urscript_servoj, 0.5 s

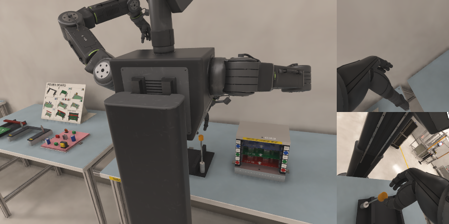R joints 74 39 -97 125 -78 63 118, 276 -41 1085, 0 0 -100, -77 64 0, 31, tips 13 18 105, 18 61 105, 4 61 106, -11 61 102, -23 63 92. L joints -33 126 54 93 101 -71 34, 544 300 1438, 0 0 -100, -100 0 0, 81, tips 13 10 103, 18 -89 104, 3 -89 105, -11 -90 102, -24 -88 86. Torso joints 921. Base. Camera -557 -259 1559, 84 36 -40, 36 -93 -9
servoj([1.2895, 0.6799, -1.6927, 2.1736, -1.3588, 1.1002, 2.0513]) # right
rq_move(158) # right
set_thumb([0.013, 0.018, 0.105]) # right
set_index([0.018, 0.061, 0.105]) # right
set_middle([0.004, 0.061, 0.106]) # right
set_ring([-0.011, 0.061, 0.102]) # right
set_little([-0.023, 0.063, 0.092]) # right
servoj([-0.5687, 2.2071, 0.9457, 1.6289, 1.7706, -1.2313, 0.5948]) # left
rq_move(0) # left
set_thumb([0.013, 0.010, 0.103]) # left
set_index([0.018, -0.089, 0.104]) # left
set_middle([0.003, -0.089, 0.105]) # left
set_ring([-0.011, -0.090, 0.102]) # left
set_little([-0.024, -0.088, 0.086]) # left
set_torso([0.921])
set_base([0.000, 0.000, 0.0000])

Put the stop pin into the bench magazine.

servoj([1.2667, 0.6766, -1.7086, 2.1537, -1.3804, 1.0893, 2.0322]) # right
rq_move(157) # right
set_thumb([0.013, 0.017, 0.105]) # right
set_little([-0.023, 0.064, 0.092]) # right
servoj([-0.5695, 2.2077, 0.9458, 1.6279, 1.7709, -1.2310, 0.5945]) # left
